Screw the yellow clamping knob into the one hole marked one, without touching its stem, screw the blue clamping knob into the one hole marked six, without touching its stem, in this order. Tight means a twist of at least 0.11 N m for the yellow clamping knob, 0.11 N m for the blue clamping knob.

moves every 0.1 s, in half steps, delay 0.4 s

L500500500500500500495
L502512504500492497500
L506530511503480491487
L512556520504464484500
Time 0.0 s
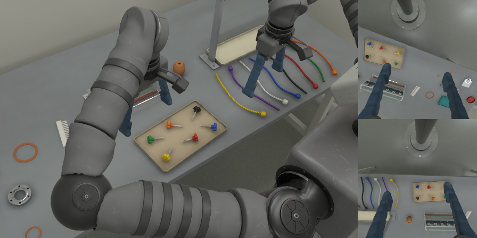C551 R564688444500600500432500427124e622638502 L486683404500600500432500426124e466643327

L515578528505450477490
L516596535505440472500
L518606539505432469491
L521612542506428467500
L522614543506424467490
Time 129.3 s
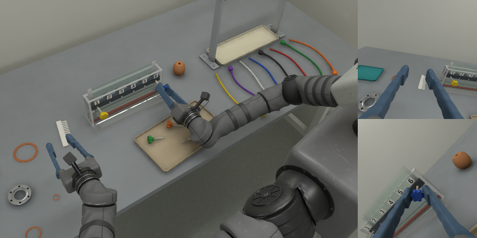C551 R493755501441500581551578537024e607733476 L422728415443517580581500558042e477687287

R498500496553500424500e482472522
R500500500577500391500e474458533
R500500503586500378500e471450536
R499500501590500373500e468446533
R501500501592500372500e465446531
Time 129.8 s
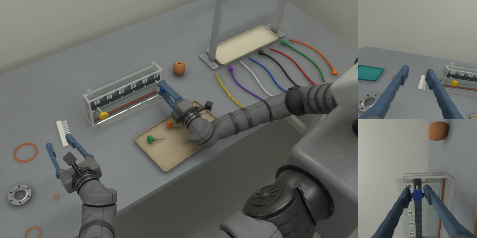C551 R493755501441500581519597514037e608735474 L422729415443518580581500558042e477687287

R500500500592502372500e462444528
R500500500590502370500e461442524
R500500500590502370500e459442519
R499500501590500370500e458440518
R500500503590500370500e456438514
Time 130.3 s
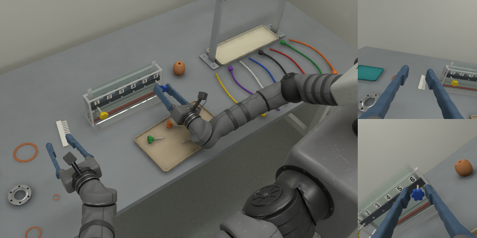C551 R493755501441500581578527557037e601724481 L422729415443518580581500558042e477687287

R500500503589500372500e455436510
R500500500590502373500e452436504
R500500500585502379500e452440498
R501498501562502412500
R500498503534502450500
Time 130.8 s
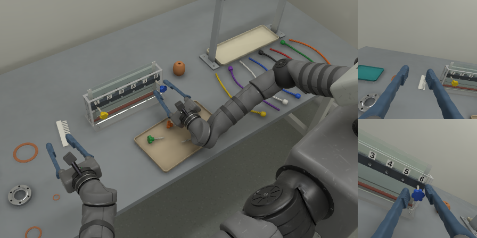C551 R493755501441500581553425539037e593712484 L422729415443518580581500558042e477687287

hold
R500502500503500494500
hold
hold
R500500500499500501483
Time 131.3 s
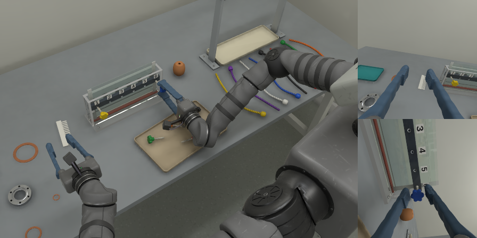C551 R493755501441500581494400495037e586704484 L422728415443518580581500558042e477687287

R500500500493500510500
R500500500470500543500
R500500500443500581500
R500500500422500611500e541554500
R500500500412500624500e545558496
R500500500410500630500e544560492
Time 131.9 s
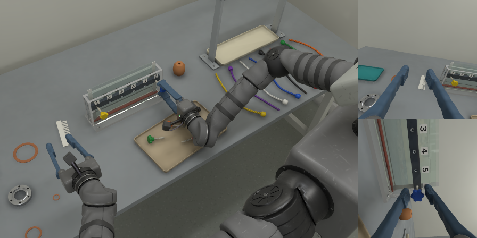C551 R493755501441500581496400497033e587705484 L422729415443518580581500558042e477687287

R500500500410500630500
R500502500408500628500
R500502500408500628500e542560479
R499502499408500628500e538558475
R499502499408500628500e535556472
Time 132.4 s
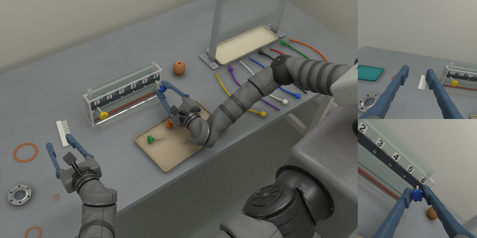C551 R493755501442500581564438546024e596717483 L422728415443517580581500558042e477687287

R499502499408500628500e533556468
R499502499407500630500e530554465
R499502499407500630500e529552461
R497502497412500621513e524548460
R497500497437500586500e515534470
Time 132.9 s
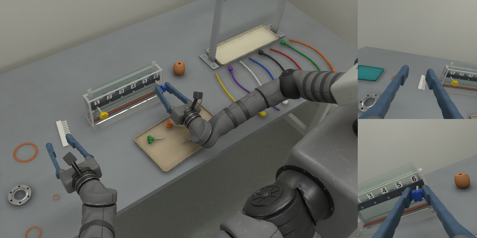C551 R493755501441500581573543553024e604728479 L423728415443517580581500558042e477687287

R497500497471500539500
R499500499516500477500
R501500499553500424500e484472523
R500500500578500392500e474456533
R500498500588500376500e468448536
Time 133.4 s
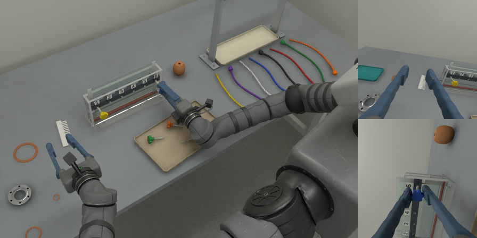C551 R493755501441500581512599509037e609737473 L422729415443518580581500558042e477687287

R501500501590500373500e468448533
R500500503592502372500e465446531
R499500501592500372500e464444526
R499500501590500370500e461442524
R500500500589502372500e461442521
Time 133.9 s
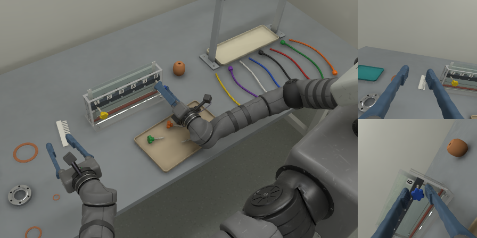C551 R493755501441500581561566544037e604729478 L422729415443518580581500558042e477687287

R500500500589502372500e457440517
R500500500592502372500e455438512
R500500503590500370500e455436510
R500500500590500370500e453436505
R501500501585502379483e455438501
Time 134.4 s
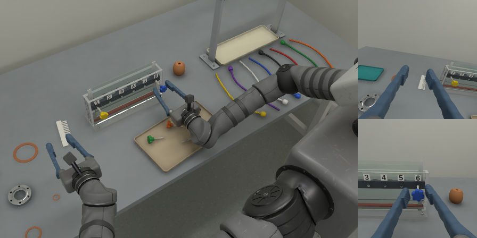C551 R493755501441500581575461554037e596717483 L422729415443518580581500558042e477687287

R500500500560502414500
R500498503527502460500
R499498501482500524500
R500500500445500575500
R500500500422500611500
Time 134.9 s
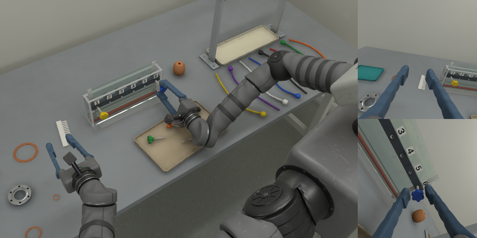C551 R493755501441499581507400504037e587705484 L422729415443518580581500558042e477687287

R500500500412500624500e545560496
R500500500410500627500e544560492
R500500500408500628500e542558488
R500502500408500628500e542562482
R499502499410500630500e540560478
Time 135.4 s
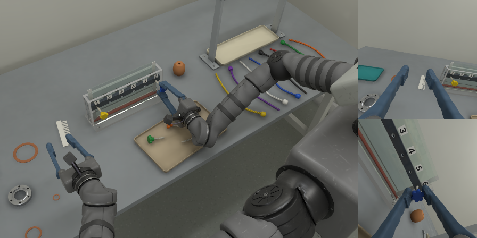C551 R493755501442500581536410526024e593712484 L422728415443517580581500558042e477687287

R499502499410500630500e538560475
R499502499408500628500e536558471
R499502499408500628500e533556468
R499502499408500628500e532554464
R497502497408500628500e529552461
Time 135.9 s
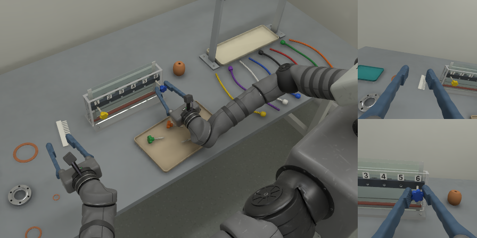C551 R493755501441500581581500559024e601724481 L422728415443517580581500558042e477687287

R497502497412500621513e526548461
R497500497437500586500e516534471
R497500497470500540500e505516486
R498500496516500477500e493492507
R501502499553500424500e484472523
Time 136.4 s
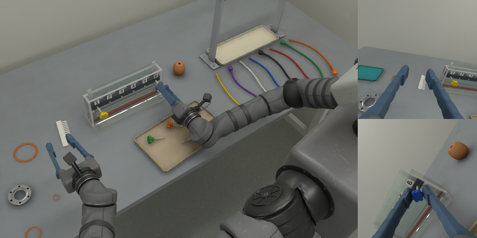C551 R493755501441500581536589526024e608735474 L422728415443517580581500558042e477687287

R500500500577500391500e477458533
R499500501588500376500e471450536
R500500500590500373500e468448533
R501500501592500372500e467446532
R501500501592500372500e465444528
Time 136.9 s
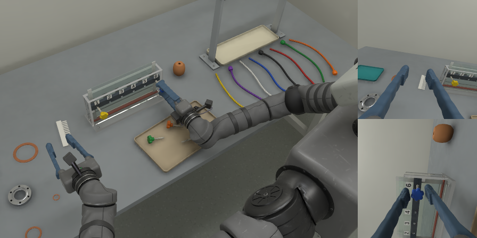C551 R493755501441500581533591524037e607733475 L422729415443518580581500558042e477687287

R499500501590502370500e461442524
R499500501589502372500e458442521
R499500501589502372500e457440517
R501500501589500372500e456438514
R501500501590500370500e455436510
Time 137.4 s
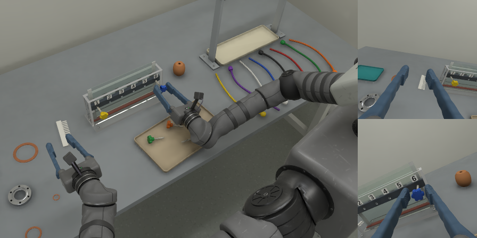C551 R493755501441500581581504559037e600722482 L422729415443518580581500558042e477687287

R500498500592500372500e453436505
R500498500586500378500e453440500
R499498501562502412500e465456497
R500500503533502451500
hold
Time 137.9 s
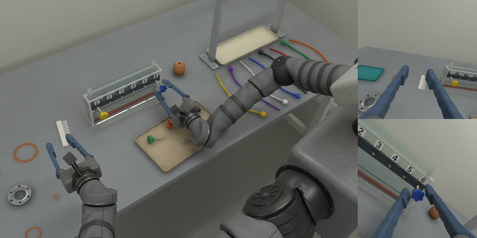C551 R493755501441500581531407522037e591710484 L422729415443518580581500558042e477687287

R500502500503500494500
R500500500
hold
hold
R500500500499500501483
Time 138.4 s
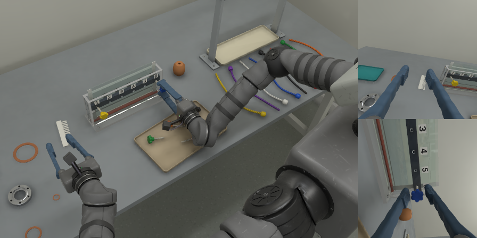C551 R493755501441500581493400495037e586704484 L422729415443518580581500558042e477687287

R500500500493500510500
R500500500470500543500
R500500500443500581500
R500500500422500611500e542556499
R500500500412500624500e545560496
R500500500411500628500e544562492
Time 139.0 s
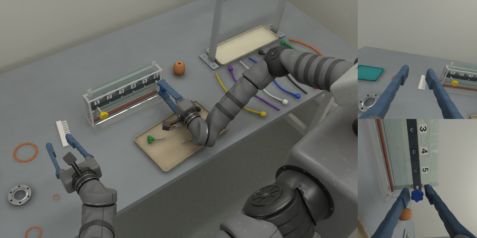C551 R492755501441500581496400497037e587705484 L422729415443518580581500558042e477687287

R500502500408500628500e545562488
R501502499408500628500e543562483
R501502499408500628500e542560479
R501504499408500628500e538560475
R500504497408500628500e536558471
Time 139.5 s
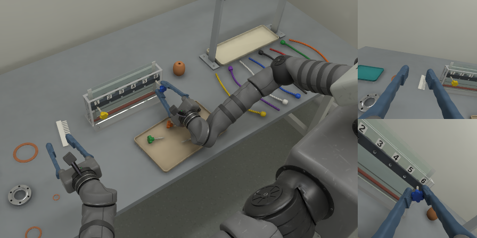C551 R492755501441500581564438546022e596717483 L422728415443517580581500558042e477687287

R500504497407500630500e533556468
R500504497407500630500e530556462
R498502496407500630500e529554461
R498502496414500622515e524550460
R498502496438500588500
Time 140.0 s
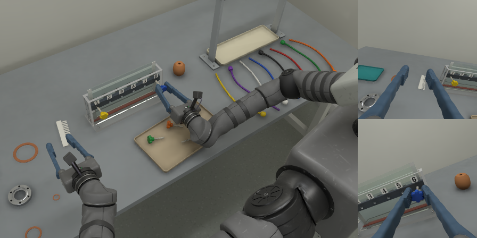C551 R493755502441500581573543553022e604728479 L422728415443517580581500558042e477687287

R498500496471500539500
R498500496515500476500
R497500494553500424500e482472522
R499500499577500391500e474456533
R499500501588500376500e470448538
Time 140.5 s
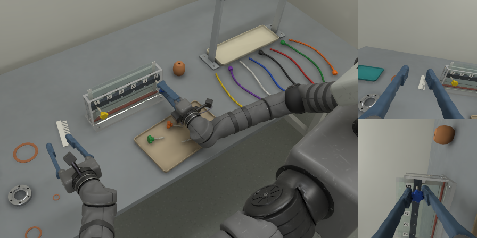C551 R493755502441500581512599509021e609737473 L422729415443518580581500558042e477687287

R501500501590500373500e468446533
R501500501592500372500e467446532
R501500501592500372500e465444528
R499500501590500370500e461444524
R499500501590502370500e459442519
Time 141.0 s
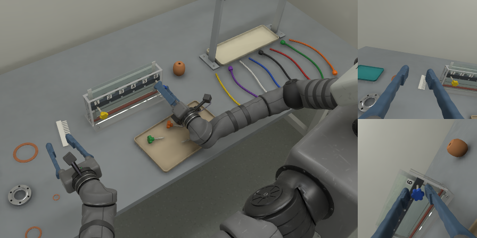C551 R492755501441500581561566544037e604729478 L422729415443518580581500558042e477687287

R499500501589502372500e457440517
R500500500590500373500e455438512
R501498501590500373500e455436510
R500498500590500370500e452436504
R501498501586502378483e453440500
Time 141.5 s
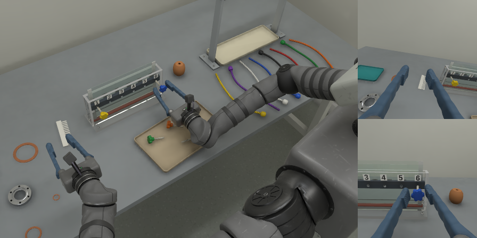C551 R492755501441500581575461554037e596718483 L422729415443518580581500558042e477687287

R499500501560502414500
R500500503527502460500
R499500501482500524500
R500500500445500575500
R500500500422500611500e542556499
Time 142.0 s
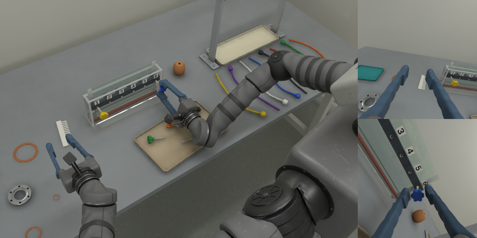C551 R493755501441499581507400504037e587705484 L422729415443518580581500558042e477687287

R500500500412500624500e545560496
R500500500410500627500e545562490
R500500500408500628500e544562486
R500500500408500628500e542562482
R500502500410500630500e539560476
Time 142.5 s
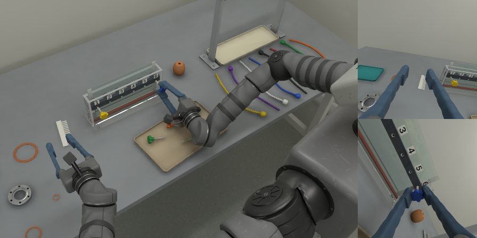C551 R492755501441500581536410526022e592712484 L422728415443518580581500558042e477687287

R500502497410502630500e536560474
R500502497408500628500e535558469
R500502497408500628500e533556468
R500502497408500628500e532554464
R500500497408500628500e529554461
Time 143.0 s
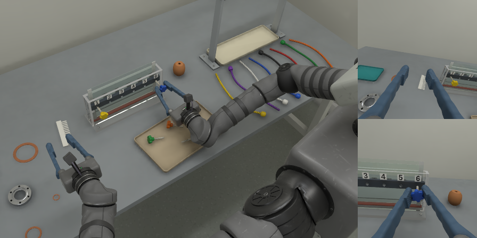C551 R492755502441500581581500559021e601724481 L422728415443517580581500558042e477687287

R500500497412500621515e526548461
R500500497438500588500
R500500497466500548500
R500500497
hold
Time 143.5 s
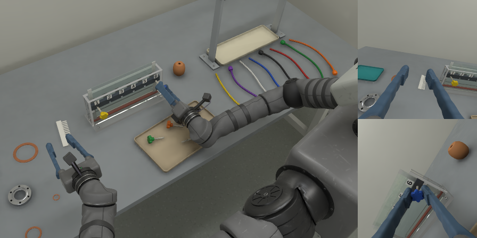C551 R493755502441500581536590526021e608735474 L422728415443518580581500558042e477687287

hold
R500500500505500491500
R500500500530500457500
R500500500557500419500e482470524
R500500500579500391500e475456535
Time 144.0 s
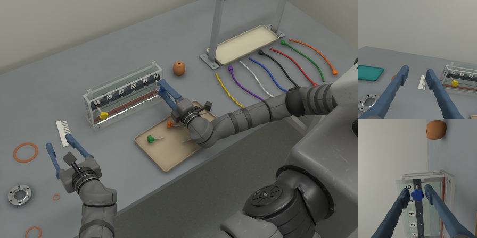C551 R492755501441500581508600505036e609737472 L422729415443518580581500558042e477687287

R500500500588500376500e470448538
R500500500590500373500e467446535
R500500500592500372500e465446531
R500500503592500372500e465444528
R500500503590502370500e462444525
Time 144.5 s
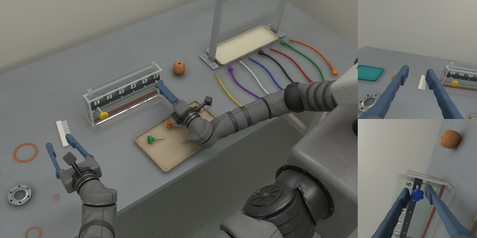C551 R492755501441500581548581535036e606731477 L422729415443518580581500558042e477687287

R499500501590502370500e461442521
R500500500589502372500e457440517
R500500500590500373500e456438514
R501498501590500373500e455436510
R500498500590500370500e453436505
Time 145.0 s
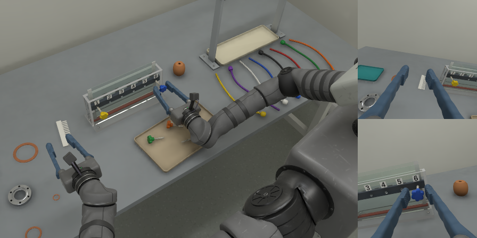C551 R492755501441500581580482558036e598720482 L422729415443518580581500558042e477687287

R501498501586502378500e453440500
R500500503562502412500
R500500503533502451500
hold
R500500500503500494500
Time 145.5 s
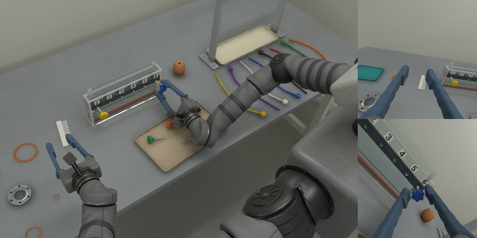C551 R492755501441499581523404516036e589707484 L422729415443518580581500558042e477687287

hold
hold
R500500500499500501483
R500500500493500510500
R499500499470500543500
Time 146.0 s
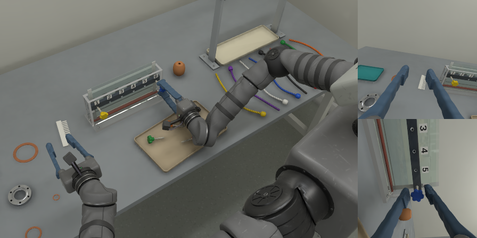C551 R492755501441500581493400495036e587704484 L422729415443518580581500558042e477687287

R500500500443500581500
R500502500422500611500e542556499
R500500500412500624500e545560496
R500500500410500627500e544560492
R500502500408500628500e545562488
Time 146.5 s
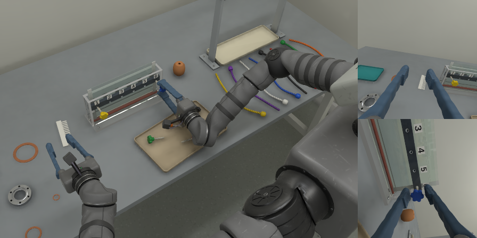C551 R492755501441500581512401509024e589707484 L422729415443518580581500558042e477687287

R500502500408500628500e542562482
R500502500408500628500e540560478
R500502500408500628500e538558475
R499502499408500628500e535558469
R499502499407500630500e532556467
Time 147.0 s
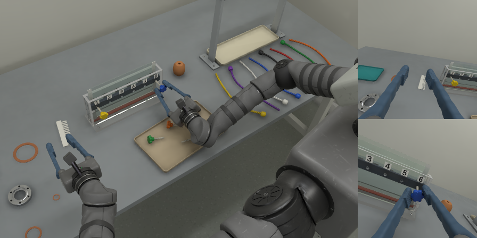C551 R492755501441500581576467555023e598719483 L422728415443517580581500558042e477687287

R499502499407500630500e529554464
R499502499407500630500e527552463
R497502497412500621513e523548461
R497502497437500586500
R497500497471500539500
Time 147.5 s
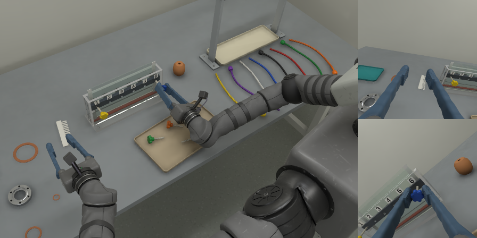C551 R493755502441500581558570542023e606731477 L422728415443517580581500558042e477687287

R497500497516500477500
R499500499553500424500e482472522
R500500500577500391500e475456535
R500500500588500376500e470448538
R500500500590500373500e467446535
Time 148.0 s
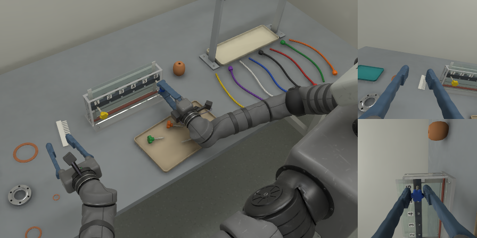C551 R492755501441500581514598510037e609737472 L422729415443518580581500558042e477687287

R500500500592500372500e465446531
R500500503592502372500e465444528
R500500500590502370500e461444524
R500500500590502370500e461442521
R500500500589500372500e458440518
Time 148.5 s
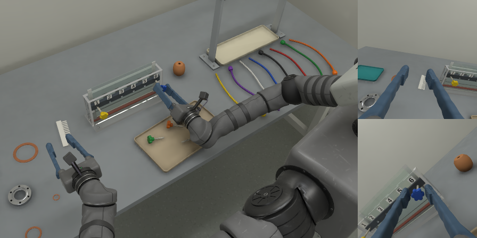C551 R492755501441500581575537555037e603727479 L422729415443518580581500558042e477687287

R500500503589500372500e458438515
R500498503592500372500e455436510
R500498500592500372500e452436504
R500500500586502378483e453440500
R500500503560502414500
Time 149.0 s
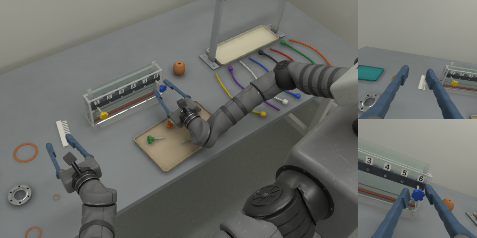C551 R492755501441500581560433543037e595715484 L422729415443518580581500558042e477687287

R500500503527502460500
R499500501481500523500
R499500499445500575500
R499500499421500609500e542554499
R500500500412500624500e544560495
